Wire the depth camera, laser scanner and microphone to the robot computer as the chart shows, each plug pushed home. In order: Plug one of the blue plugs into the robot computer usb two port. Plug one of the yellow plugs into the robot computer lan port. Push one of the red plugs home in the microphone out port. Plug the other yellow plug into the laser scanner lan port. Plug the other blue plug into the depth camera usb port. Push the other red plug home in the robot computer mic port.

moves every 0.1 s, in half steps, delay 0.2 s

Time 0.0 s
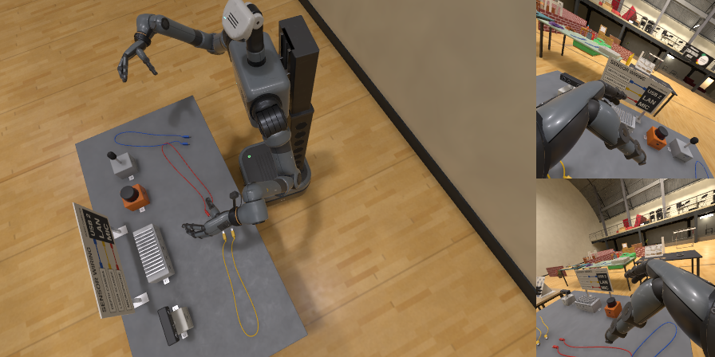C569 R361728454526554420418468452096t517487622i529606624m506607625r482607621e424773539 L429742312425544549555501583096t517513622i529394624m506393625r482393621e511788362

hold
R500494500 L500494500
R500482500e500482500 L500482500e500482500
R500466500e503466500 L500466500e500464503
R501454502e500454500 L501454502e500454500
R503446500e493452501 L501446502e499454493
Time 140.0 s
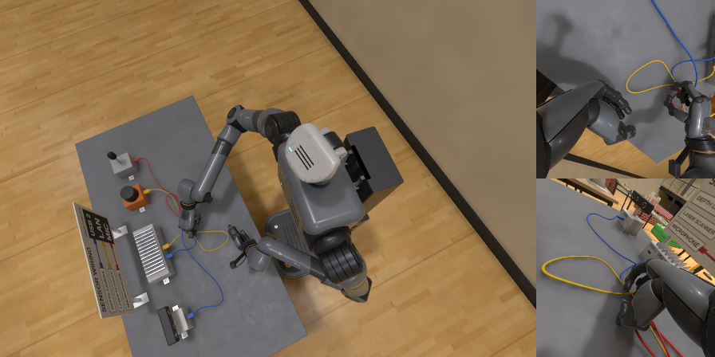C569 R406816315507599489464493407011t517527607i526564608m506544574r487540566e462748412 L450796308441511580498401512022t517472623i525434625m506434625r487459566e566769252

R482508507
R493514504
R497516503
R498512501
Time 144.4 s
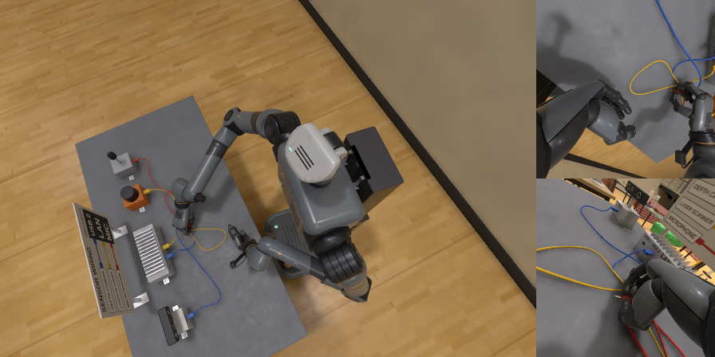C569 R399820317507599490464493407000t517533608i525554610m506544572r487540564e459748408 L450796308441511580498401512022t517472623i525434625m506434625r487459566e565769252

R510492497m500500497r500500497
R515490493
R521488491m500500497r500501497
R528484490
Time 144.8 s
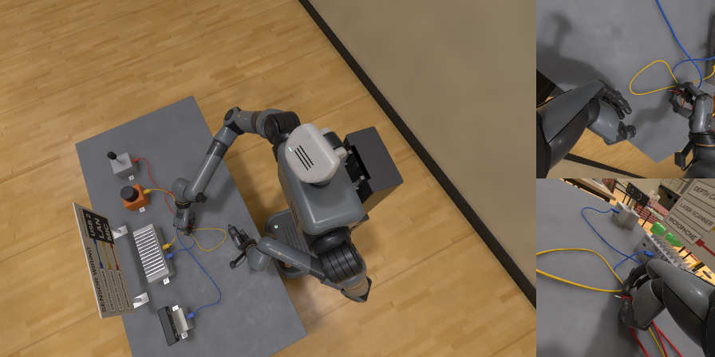C569 R400819316507599490464493407000t517533608i525554610m506544568r487540560e459748409 L450796308441511580498401512022t517472623i525434625m506434625r487459566e565769252

R531482490m500500497
R533478486m500500497r500501499
R533474486
R534472488
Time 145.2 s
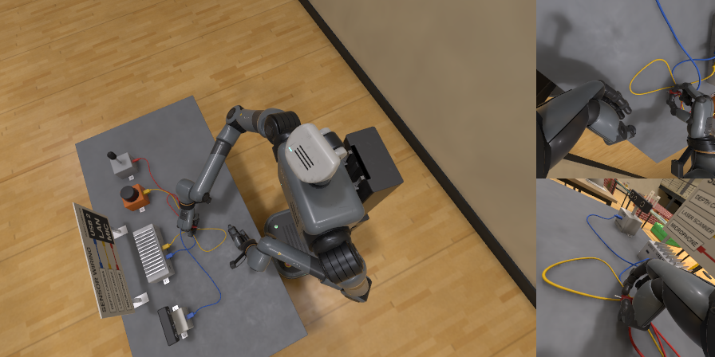C569 R406815314507599490464493407000t517533608i525554610m506544565r487541558e461748411 L450796308441511580498401512022t517472623i525434625m506434625r487459566e565769252

R526476491
R519484495
R510492497
hold
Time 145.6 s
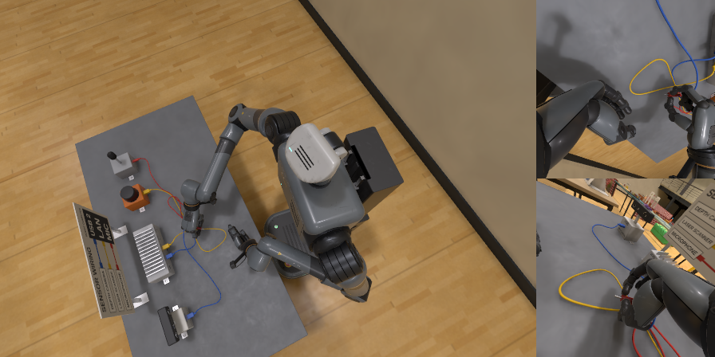C569 R412810312507599490464493407000t517533608i525554610m506544563r487542557e464748413 L450796308441511580498401512022t517472623i525434625m506434625r487459566e565769252

hold
hold
hold
R499500498
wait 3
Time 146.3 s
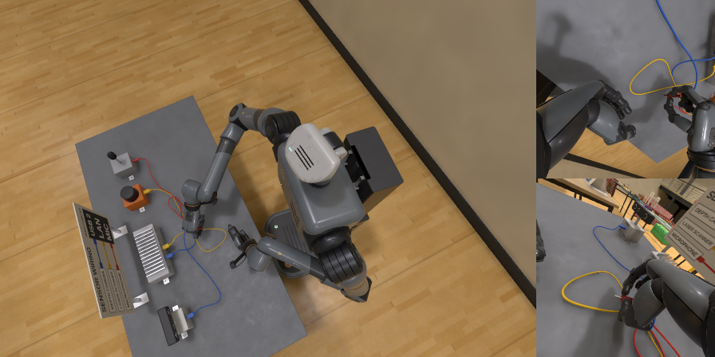C569 R413809311507599490464493407000t517533608i525554610m506544563r487542557e464748414 L450796308441511580498401512022t517472623i525434625m506434625r487459566e565769252

R499496498
R497490500
R494482502499502498500
R493478504499508496500
R488476504501520489500
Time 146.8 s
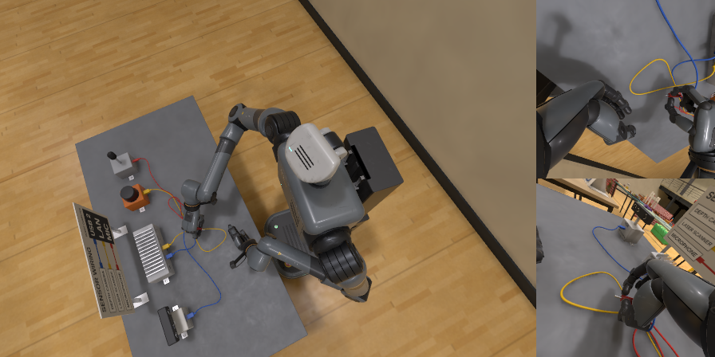C569 R413808311507599490464493407000t517533608i525554610m506544563r487542557e464748414 L450796308441511580498401512022t517472623i525434625m506434625r487459566e565769252

R487476506500532482500
R484480505500548474500
R484486505499560467500
R485490507501568463500
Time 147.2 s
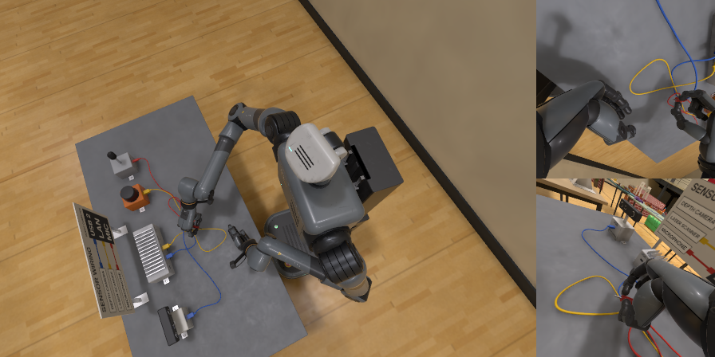C569 R411803312514598488450496413000t516533608i525554610m506544563r487542557e464748414 L450796308441511580498401512022t517472623i525434625m506434625r487459566e565769252

R486492509500572462500
R486492509500574462500
R488492507500574459500
R488492507500574459500
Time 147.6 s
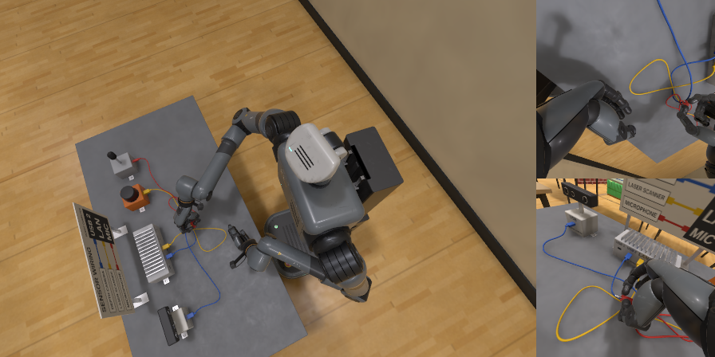C569 R408801313531592476417514447000t516533608i525554610m506544563r487542557e468753411 L450796308441511580498401512022t517472623i525434625m506434625r487459566e565769252

R488494507501572460500
R491494508501572460500e503518472
R491494508500574462500e503518472
R491492508500574462500
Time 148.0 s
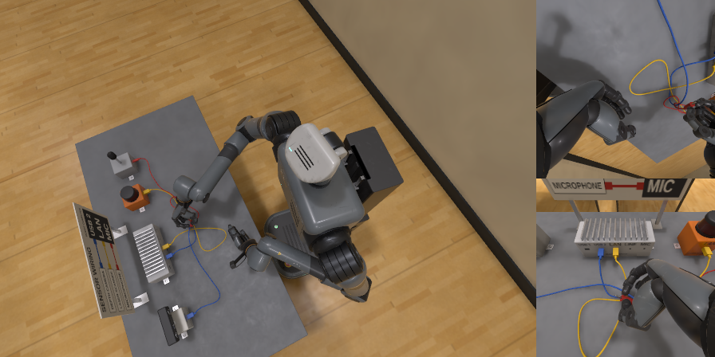C569 R406799314539581455409542497000t516533608i525554609m506544563r487542557e470759405 L450796308441511580498401512022t517472623i525434625m506434625r487459566e565769252

R492492506500572459500
R492492506500572459500
R494494505501568463500
R497494503500558469500
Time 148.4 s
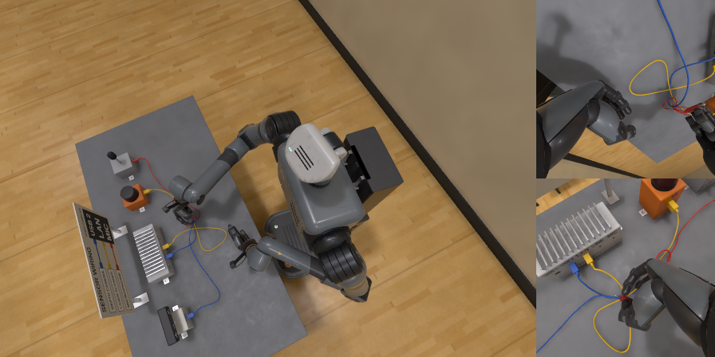C569 R403797315530569435437566540000t516533608i525554609m506544563r487542557e471763398 L450796308441511580498401512022t517472623i525434625m506434625r487459566e565770252

R497494503500546474500
R497496503500530482500
R498498501501518489500
R499498498501510494500
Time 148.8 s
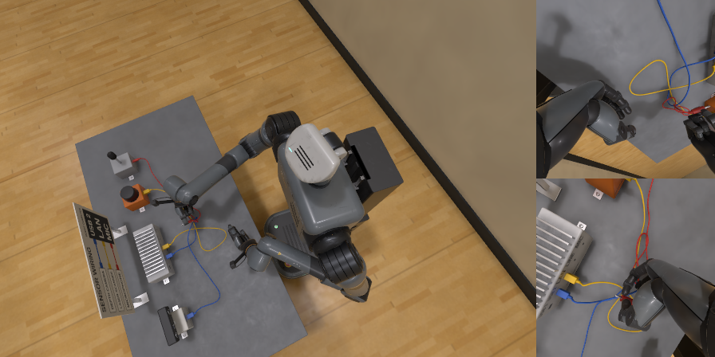C569 R402795316515563424477577559000t516533608i525554609m506544563r487542557e472766390 L450796308441511580498401512022t517472623i525434625m506434625r487459566e565770252

hold
R500500500
hold
hold
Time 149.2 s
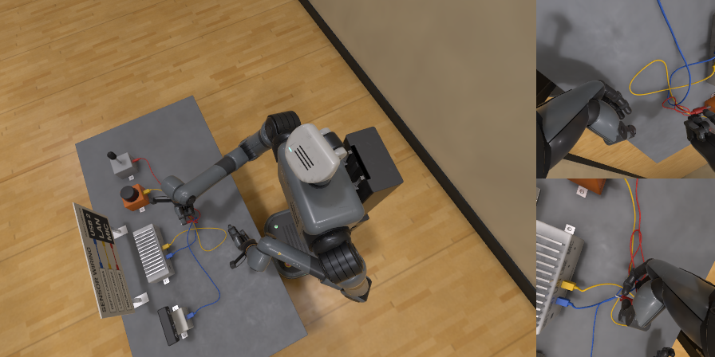C569 R401795316511563423487578561000t516533608i525554609m506544563r487542557e472767388 L450796308441511580498401512022t517472623i525434625m506434625r487459566e565770252

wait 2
Rt503511495i499490494m500501500r500501499
hold
R494500502
R487502506
R472504510
R459508513
